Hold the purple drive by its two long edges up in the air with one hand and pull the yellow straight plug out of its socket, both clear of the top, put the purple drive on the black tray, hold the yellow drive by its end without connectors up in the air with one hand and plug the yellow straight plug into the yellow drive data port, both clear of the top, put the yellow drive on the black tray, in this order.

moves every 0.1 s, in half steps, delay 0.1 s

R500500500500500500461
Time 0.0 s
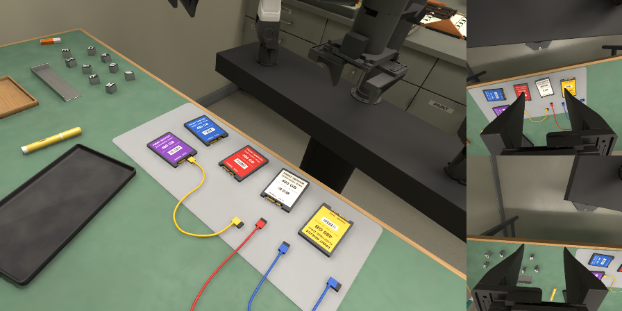C544 R474575470499600501565502424075 L564568364500600499565500424075

R498502487499500502500 L500504496
R496508469498498504500 L498512487
R492514443498496508500 L498520483
R489520419497494510500 L498522478501498498500
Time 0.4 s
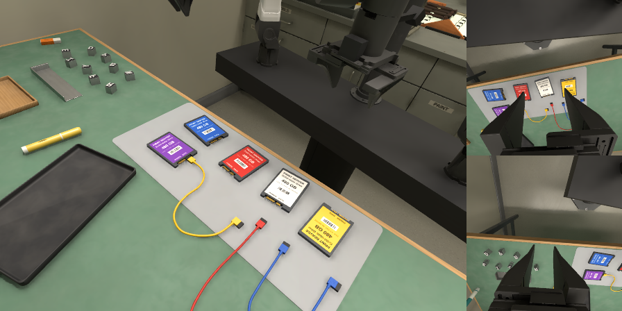C544 R473576466498600500566502425036 L564569363499600499565500424075

R487524402495492513500 L498526474
R485528392493492512500 L496532466501498498500
R486534386492492511500 L495540463501496498500
R487536384492494511500 L494544460
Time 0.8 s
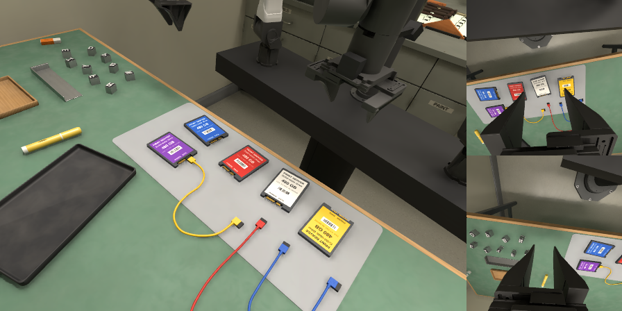C544 R470580447488599496570505429036 L563574357500600499567500425075

R489536385493492510500 L495546459502498496500
R487536384491492509500 L496548457502498496500
R485532381491492509500 L496550457502496496500
R482528377489492512500 L497550455
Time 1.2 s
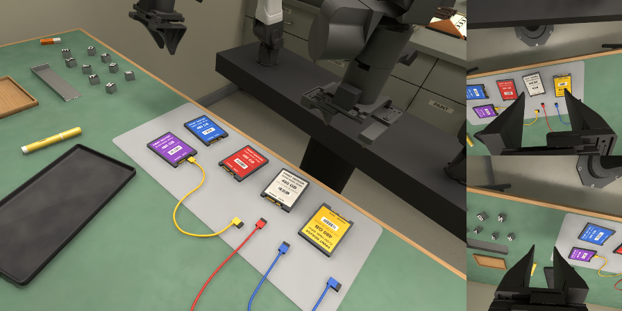C544 R468586424482598489574506432036 L561581349500600499568500427075

R478526377486492513500 L495550454504498497500
R479528379485492510500 L497550455505498496500
R478528381486490509500 L498550458505496496500
R482530381486490509500 L498552458
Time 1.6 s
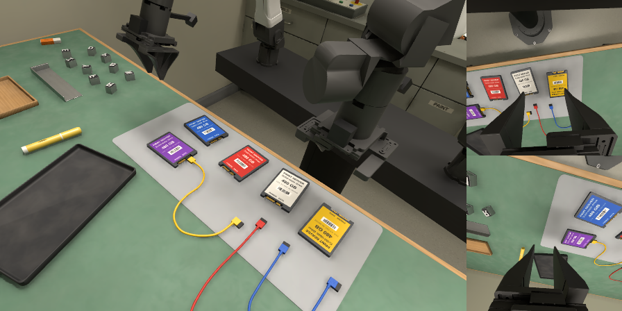C544 R464591401477595479577505437036 L560590340501600501570500428075

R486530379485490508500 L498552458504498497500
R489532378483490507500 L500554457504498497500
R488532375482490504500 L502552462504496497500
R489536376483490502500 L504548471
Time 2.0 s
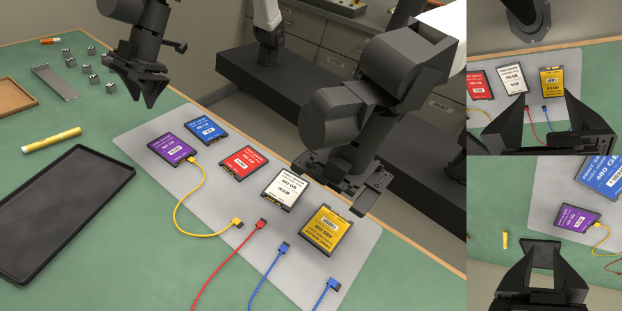C544 R461597379474591468581503442036 L559599332502600502571500430075

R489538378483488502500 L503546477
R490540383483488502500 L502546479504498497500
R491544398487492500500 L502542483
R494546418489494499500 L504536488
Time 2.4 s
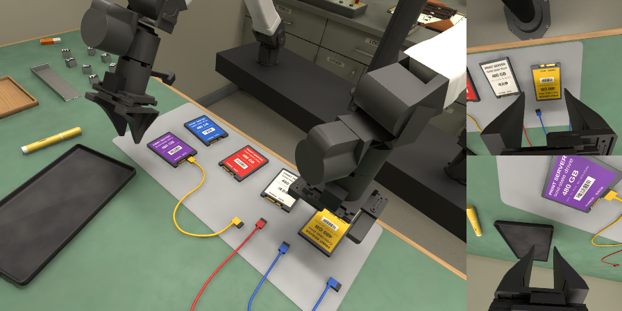C544 R459603357475587457585499448036 L559606327502600502573500431075

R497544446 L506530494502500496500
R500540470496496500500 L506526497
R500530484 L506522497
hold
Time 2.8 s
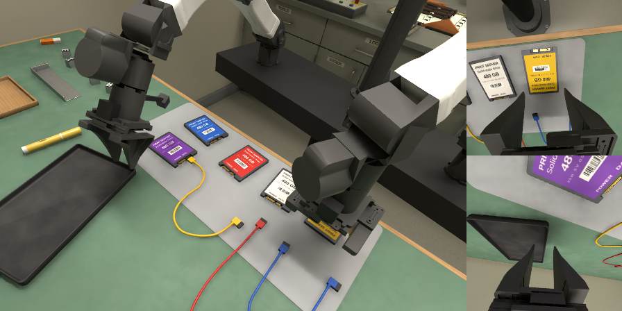C544 R458610348476585453587497450036 L559611326503600503573500431075

R503516495
hold
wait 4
R507530492501498494500 L511520517503502495500
R507544488500498491500 L515530531
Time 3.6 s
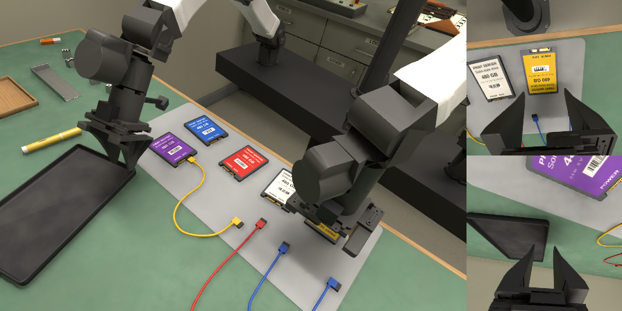C544 R457610347476585452587496450036 L559611326503600503573500431075

R507550492502498492500 L514536528
R505544496 L508534518
R501532494 L504530509500500500500
R501526494 L503528506
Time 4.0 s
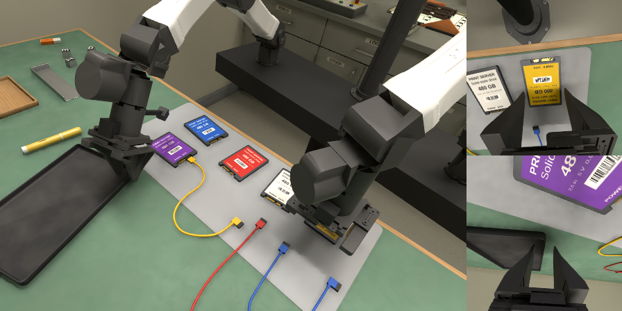C544 R458617346480586453587494451036 L561617330504600503572499431075

R502530501 L503526506
R506536506 L503524506
R509532505 L503518506
hold
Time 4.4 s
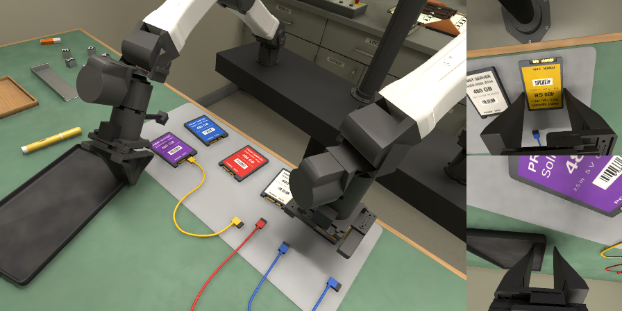C544 R458619346479585452587494451036 L561619330503600503572500431075

R504526505504500497500
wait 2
R506516506504500497490
R506510506504500497464 L505518507501500498460
L505518507501500498460
L502516508503500499460
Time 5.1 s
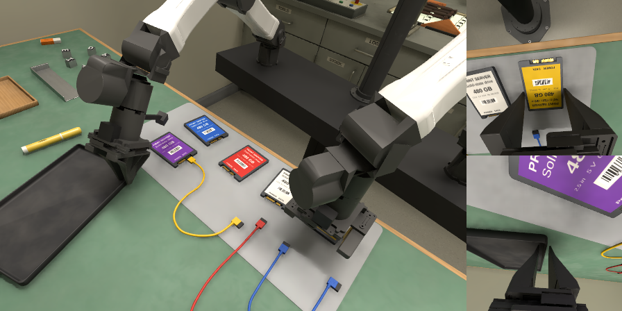C544 R458619346478585452587494451007 L561619330504600502572499431070

R506510506 L502518508503500499490
R506506506 L502516508501500498490
R503492504501500498500 L503508506501500498490
R500476504500500500500 L502498505503504499500
R504472509498498499500 L501488507502512501500
R507470520498496499500 L499480506502524501500
R511470526498494499500 L496476507501538503500
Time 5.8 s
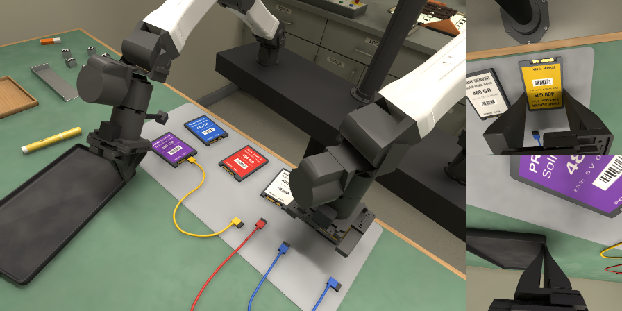C544 R457618346479585452587494451002 L562619330504600503570499429069

R512472529497494501500 L491476504501550507500
R512476529497492501500 L490482506501560507500
R512480525495492502500 L492486507501564507500
R508484518495494502500 L493488508502566505500
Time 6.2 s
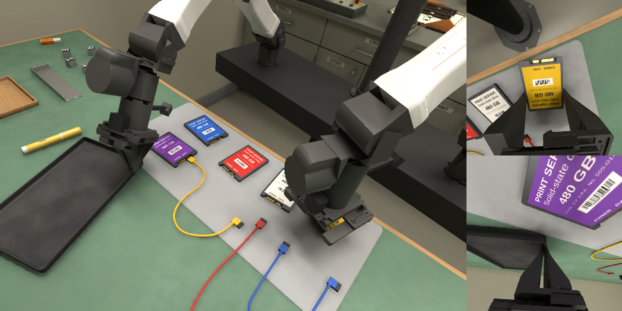C544 R461617353482586452589494455002 L563617331505600503545500411069

R507490513496494503500 L496488507502566505500
R505498507 L498490508503566504500
R506506506498496499500 L501492510503568504500
R508514507 L501494512501568503500
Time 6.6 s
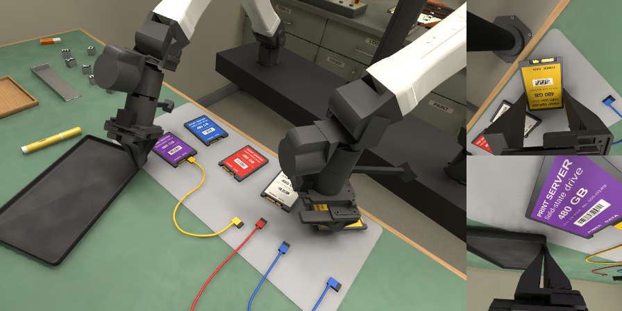C544 R462618356483585451591494458002 L562616332504600502501502400069

R510522507502498496500 L502494513501566503500
R509522509 L501498512501562503500
L501502510501554503500
L500508509501542503500
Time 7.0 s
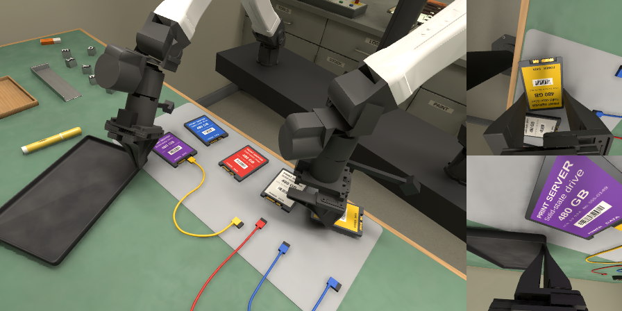C544 R462619355483585450591494458002 L563617334504600502458503409069

R509524509 L501512507501530503500
L501514503501518503500
L499516502500510500500
L503522504
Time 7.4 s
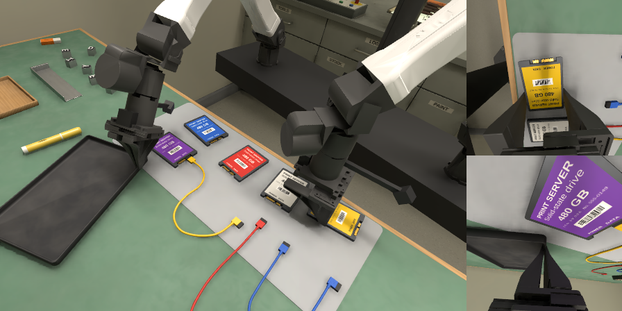C544 R462619356483585450591494458002 L563619335504600501440504420069

L503526504
hold
L503526506
hold
